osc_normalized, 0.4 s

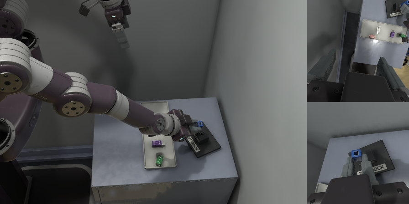R 634 -18 93, 69 38 -61, 28 -93 -25, 19. L 407 190 334, 25 0 -97, 0 -100 0, 94. Base. Camera 438 -692 1006, 5 66 -75, 100 -6 1

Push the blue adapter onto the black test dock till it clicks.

[0.063, -0.021, -0.057, -0.329, -0.099, 0.129, 1.00, 0.000, 0.000, 0.000, 0.000, 0.000, 0.000, -1.00, 0.000, 0.000, 0.000]
